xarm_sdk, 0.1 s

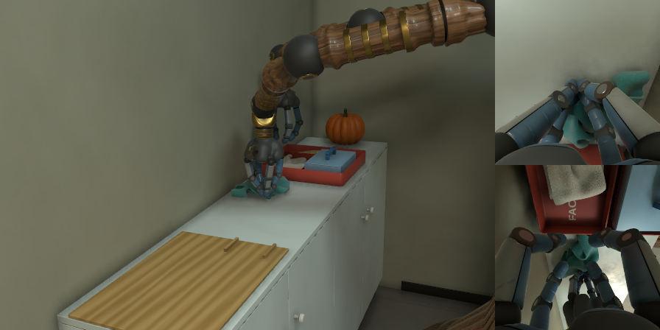R 789 -152 916, 0 9 -100, -71 70 6, 55, tips 0 -37 179, 37 0 179, 0 37 179, -37 0 179. L 762 54 788, 0 4 -100, 70 71 3, 1, tips 0 9 181, 8 -1 183, 1 -12 181, -12 2 179. Base. Camera 56 1579 1391, 43 -85 -29, -90 -44 -4
right.set_servo_cartesian([789.4, -151.7, 916.1, 176.5, 3.4, -134.5])
right.set_gripper_position(238)
right.move_thumb(0.0, -37.3, 179.1)
right.move_index(36.8, 0.2, 178.7)
right.move_middle(-0.1, 37.0, 178.9)
right.move_ring(-36.6, -0.3, 178.9)
left.set_servo_cartesian([762.3, 54.3, 788.4, 178.4, -1.5, 135.4])
left.set_gripper_position(6)
left.move_thumb(0.0, 9.2, 180.9)
left.move_index(8.4, -1.1, 183.0)
left.move_middle(0.5, -11.9, 180.9)
left.move_ring(-12.3, 2.2, 178.7)
base.move(0.0, 0.0, 0.0)

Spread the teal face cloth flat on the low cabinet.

right.set_servo_cartesian([788.7, -151.2, 916.6, 176.5, 3.4, -134.5])
right.set_gripper_position(240)
right.move_thumb(0.0, -37.4, 178.6)
right.move_index(36.9, 0.2, 179.4)
right.move_middle(-0.2, 37.4, 179.0)
right.move_ring(-36.1, -0.3, 178.4)
left.set_servo_cartesian([759.1, 63.0, 797.4, 179.5, -0.4, 135.4])
left.set_gripper_position(0)
left.move_thumb(0.0, -10.9, 168.5)
left.move_index(-24.3, 0.1, 164.1)
left.move_middle(-0.4, 15.8, 163.7)
left.move_ring(10.3, 0.3, 164.9)
